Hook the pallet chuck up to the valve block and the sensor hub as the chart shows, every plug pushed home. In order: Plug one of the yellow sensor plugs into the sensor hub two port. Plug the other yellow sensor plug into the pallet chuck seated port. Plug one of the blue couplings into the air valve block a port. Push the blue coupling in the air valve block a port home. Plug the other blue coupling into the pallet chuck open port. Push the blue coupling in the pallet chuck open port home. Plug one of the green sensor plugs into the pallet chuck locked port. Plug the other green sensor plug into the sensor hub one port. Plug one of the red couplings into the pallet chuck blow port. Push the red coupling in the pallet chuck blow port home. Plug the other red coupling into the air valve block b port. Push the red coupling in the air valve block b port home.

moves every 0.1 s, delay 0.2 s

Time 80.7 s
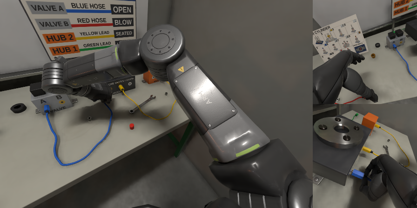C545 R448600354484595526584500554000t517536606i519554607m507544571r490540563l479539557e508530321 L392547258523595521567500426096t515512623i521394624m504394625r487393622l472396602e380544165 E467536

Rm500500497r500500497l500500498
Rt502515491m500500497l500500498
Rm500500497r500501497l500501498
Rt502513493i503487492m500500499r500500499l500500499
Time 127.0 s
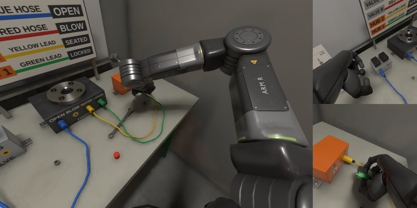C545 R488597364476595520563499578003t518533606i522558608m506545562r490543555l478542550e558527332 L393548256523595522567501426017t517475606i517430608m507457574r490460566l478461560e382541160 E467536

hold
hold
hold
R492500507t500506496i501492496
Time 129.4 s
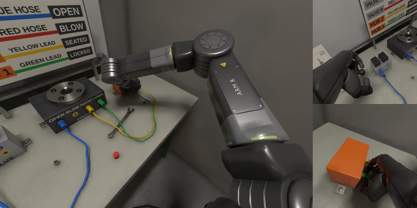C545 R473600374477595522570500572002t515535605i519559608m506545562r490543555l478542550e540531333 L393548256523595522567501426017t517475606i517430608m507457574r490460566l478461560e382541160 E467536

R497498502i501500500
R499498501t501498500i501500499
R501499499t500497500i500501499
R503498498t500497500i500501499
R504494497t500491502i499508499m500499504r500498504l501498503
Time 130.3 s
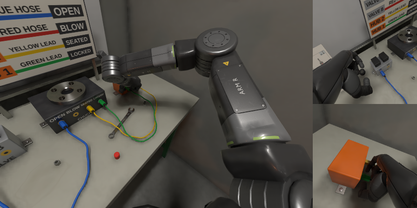C545 R474598373477595522569500572017t516525607i517570607m506544567r490541559l478541553e542530332 L393548256523595522567501426017t517475606i517430608m507457574r490460566l478461560e383541160 E467536

R523468481l500500502
R526469479m500500502r500500502
R523474482r500500502
R514484489r500499501l500500502
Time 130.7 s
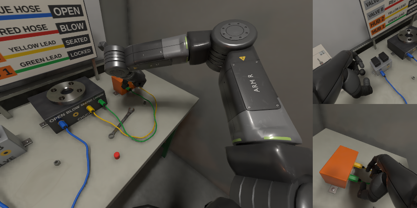C545 R480587368477595522569500572017t517525607i517570607m506544573r490541564l478539557e549524331 L393548256523595522567501426017t517475606i517430608m507457574r490460566l478461560e383541159 E467536

R506493496r500499501
R502499499l501500501
Rl501500501
hold
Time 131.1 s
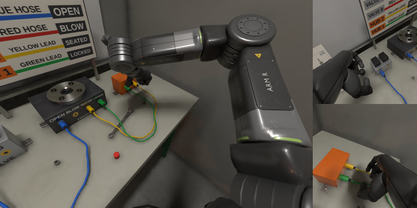C545 R485582364477595522569500572017t517525607i517570607m506544574r490540566l478539559e555521329 L393549256523595522567501426017t517475606i517430608m507457574r490460566l478461560e382541160 E467536

hold
hold
B498504503
B493512508
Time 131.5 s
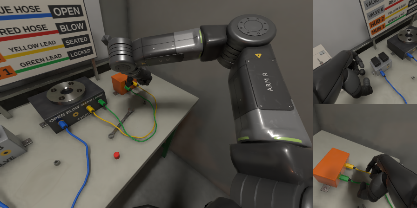C545 R485582364477595522569500572017t517525607i517570607m506544574r490540566l479539560e555521329 L393548256523595522567501426017t517475606i517430608m507457574r490460566l478461560e382541160 E467536

B488521514
B483529520
B478537526
B474544531
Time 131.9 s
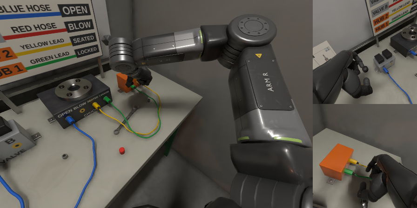C545 R485582364477595522569500572017t517525607i517570607m506544574r490540566l479539560e556521329 L393548256523595521567501426017t517475606i517430608m507457574r490460566l478461560e382541161 E467536

B471549534
B468554537
B465557540
B463560542
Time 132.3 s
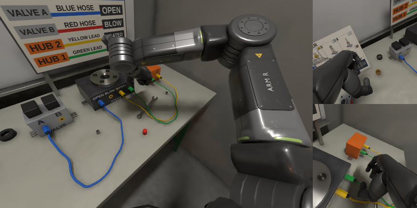C545 R485582364477595522569500572017t517525607i517570607m506544574r490540566l479539560e558521331 L393548256523595522567501426017t517475606i517430608m507457574r490460566l478461560e383541164 E467536

B462561544
B462562544
B463560543
B465558540
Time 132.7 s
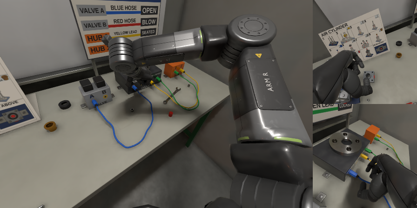C545 R485582364477595522569500572017t517525607i517570607m506544574r490540566l479539560e559521332 L393548256523595522567501426017t517475606i517430608m507457574r490460566l478461560e384541165 E467536

L503499501499500500500 B467554538
R502499501500500500500 B471549534
B474543530
R502500501 L502498501 B479536525
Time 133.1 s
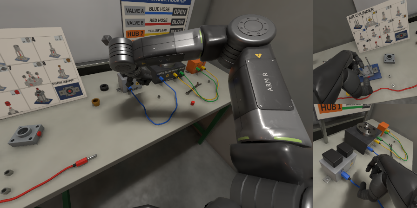C545 R485582364477595522569500572017t517525607i517570607m506544574r490540566l479539560e559521332 L393549256523595521567500426017t517475606i517430608m507457574r490460566l478461560e384541165 E467536

B483529520
B488521514
B493513509
hold
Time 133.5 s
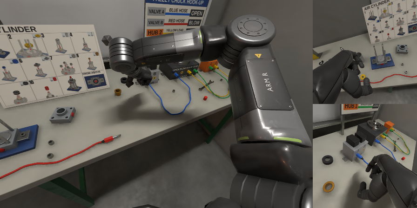C545 R485582365477595522569500572017t517525607i517570607m506544574r490540566l479539560e557521331 L393549257523595521567500426017t517475606i517430608m507457574r490460566l478461560e383540163 E467536

hold
hold
hold
hold
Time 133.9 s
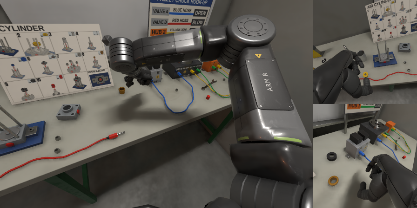C545 R485582365477595522569500572017t517525607i517570607m506544574r490540566l479539560e555521329 L393548256523595521567500426017t517475606i517430608m507457574r490460566l478461560e382540160 E467536

hold
hold
hold
R498501491500508500500
